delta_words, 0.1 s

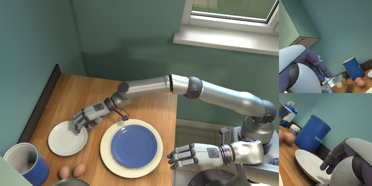R -219 952 511, -54 79 -30, -70 -62 -36, 29, tips 17 28 137, 24 74 138, 6 74 138, -14 74 134. L 149 785 312, -75 66 -3, 65 75 16, 25, tips 17 -31 137, 24 -72 138, 6 -72 138, -14 -73 133. Camera 982, 3 80 60, 100 -3 0

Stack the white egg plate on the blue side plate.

R left 5 down 1 near 2 tipaway 0 open 1t500500501i500500500m500500500r500500500 L right 0t500500500i500500500m500500500r500500500
